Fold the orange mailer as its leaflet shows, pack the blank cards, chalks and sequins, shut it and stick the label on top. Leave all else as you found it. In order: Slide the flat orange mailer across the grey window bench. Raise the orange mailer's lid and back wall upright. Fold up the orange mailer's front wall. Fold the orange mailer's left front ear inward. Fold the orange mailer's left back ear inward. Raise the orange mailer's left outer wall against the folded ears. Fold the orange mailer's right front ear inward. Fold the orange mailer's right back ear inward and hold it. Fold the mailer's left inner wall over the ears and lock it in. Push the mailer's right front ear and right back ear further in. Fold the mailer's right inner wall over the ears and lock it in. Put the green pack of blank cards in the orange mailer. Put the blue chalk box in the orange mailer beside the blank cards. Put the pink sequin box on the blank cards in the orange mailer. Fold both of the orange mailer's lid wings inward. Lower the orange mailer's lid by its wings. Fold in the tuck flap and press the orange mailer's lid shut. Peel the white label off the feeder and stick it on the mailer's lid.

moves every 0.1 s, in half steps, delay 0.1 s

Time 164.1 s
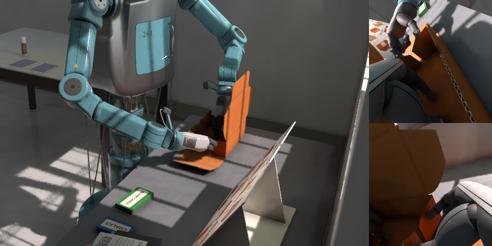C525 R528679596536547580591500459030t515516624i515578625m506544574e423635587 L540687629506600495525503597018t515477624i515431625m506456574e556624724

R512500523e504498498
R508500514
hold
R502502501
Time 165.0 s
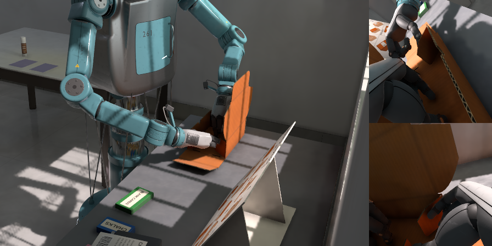C525 R529678599536547580591500459031t515516624i515578625m506544574e424635587 L540686629506600495525503597018t515476625i515431625m506456574e556624724

R505502508t501480499i500520499 Lt501496499
R505502508t500482499i500518499
R506500506t500486498i500513498
R506500506i500507499
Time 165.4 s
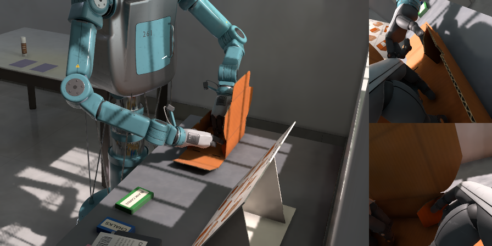C525 R530679601536547581591500459059t516497624i515598625m506544574e424635587 L540687629506600495525503597018t515476624i515431625m506456574e556624724

R506500506t500509501i501491502
R505502508t501528501i502473502m500500497
R505502508t502543497i503458498
R505502508t502537494i503464494m500500497
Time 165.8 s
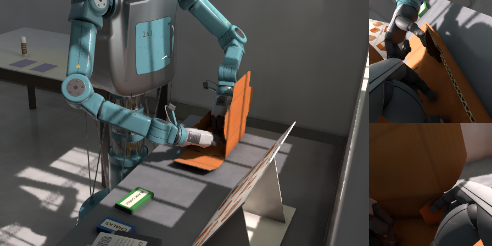C525 R531679603536547580591500459035t515512625i516581627m506544572e424636587 L540687629506600495525503597018t515476624i515431625m506456574e556624724

R505502508t501515498i501486497m500500497
R505502508t500492502i499509501m500500497 Lt502496500
R506502506t499479504i498521504m500500497
Rt498477503i498522503m500500497
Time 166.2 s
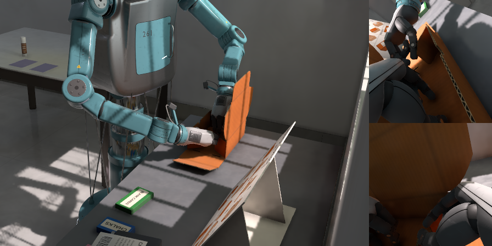C525 R531679605536547580591500459006t517533623i517563624m506544568e425636588 L540687629506600495525503597018t515476624i515431625m506456574e556624724

R501500498t499480501i499518501m500500497
Rt499484500i499514500m500500497 Lt502496501
Rt500490500m500501499
Rm500500502
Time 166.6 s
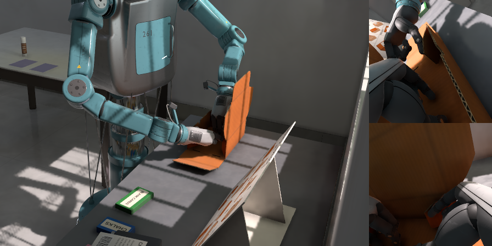C525 R531678605536547580591500459041t515509625i515586626m506544565e425636588 L540686629506600495525503597018t515476624i515431625m506456574e556624724

Rt500496500i500503500m500500503 Lt501496500
Ri500503500m500500503
Rt500497500m500500503
Ri500503500m500500503
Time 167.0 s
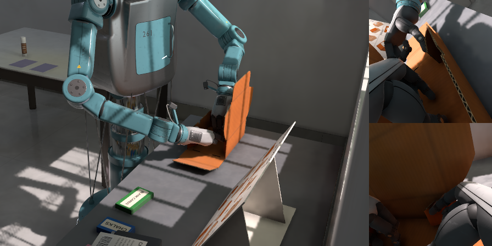C525 R531678605536547580591500459047t515504625i515589626m506544568e425636588 L540686629506600495525503597017t515476625i515431625m506456574e556624724

Ri500503499
Ri500501500m500500502
Rt500504500i500496500m500499500
Rt500503500i500497500m500500498 Lt502496499
